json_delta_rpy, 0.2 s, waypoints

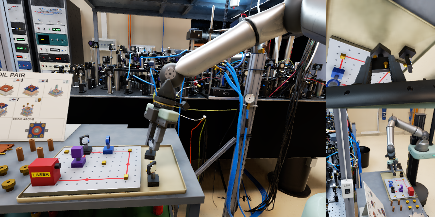R 328 -396 82, 25 15 -96, -53 85 0, 29. Camera 357 80 334, -12 -96 -27, -99 11 4

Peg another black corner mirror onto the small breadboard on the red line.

{"arm": {"position": {"x": 6.3, "y": 6.7, "z": 12.0}, "rotation": {"roll": 0.0, "pitch": 0.0, "yaw": -9.5}, "grip": 0.00}}
